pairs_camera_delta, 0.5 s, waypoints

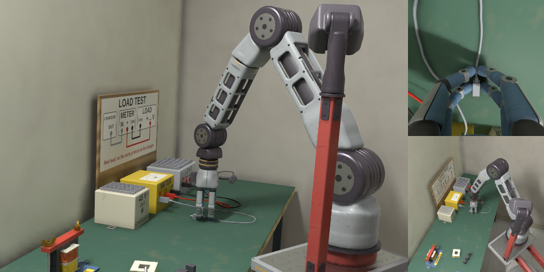R 4 245 1514, -6 99 15, -7 15 -99, 1, tips 18 -8 147, 18 9 147, -18 14 147, -18 -14 147. Base. Camera 492, 6 -99 -16

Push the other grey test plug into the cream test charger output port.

position x=-7 y=-31 z=-12 grip=-1 thumb thumb_x=+0 thumb_y=+11 thumb_z=-4 index index_x=+0 index_y=-13 index_z=-6 middle middle_x=+0 middle_y=-10 middle_z=-4 ring ring_x=+0 ring_y=+9 ring_z=-4 | base forward=+0 left=+0 turn_left=+0.0
